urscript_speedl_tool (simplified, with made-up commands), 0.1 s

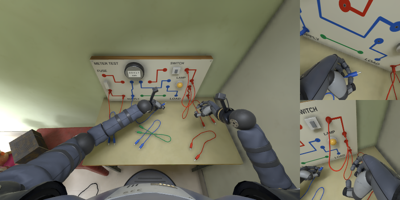R 242 501 324, -62 75 21, 50 17 85, 16, tips 17 25 106, 18 69 107, 7 44 74, -10 41 66, -21 39 59. L 87 617 434, 79 61 9, 42 -42 -80, 2, tips 18 -34 106, 19 -56 108, 6 -44 65, -10 -41 58, -22 -41 52. Base. Head 0 52. Camera 694, 0 78 62, 100 0 0

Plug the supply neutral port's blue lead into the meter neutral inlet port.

right: speedl(in_tool([0.000, 0.000, 0.000, 0.00, 0.00, 0.00]), a=5)
right: rq_move(211)
right: set_thumb([0.000, 0.000, 0.000])
right: set_index([0.000, 0.000, 0.000])
right: set_middle([0.000, 0.000, 0.000])
right: set_ring([0.000, 0.000, 0.000])
right: set_little([0.000, 0.000, 0.000])
left: speedl(in_tool([0.007, 0.000, -0.096, -0.40, 0.41, -0.48]), a=5)
left: rq_move(255)
left: set_thumb([0.000, 0.000, 0.000])
left: set_index([0.000, 0.000, 0.000])
left: set_middle([0.000, 0.000, 0.000])
left: set_ring([0.000, 0.000, 0.000])
left: set_little([0.000, 0.000, 0.000])
set_base([0.000, 0.000, 0.00])
set_head([0.00, 0.00])
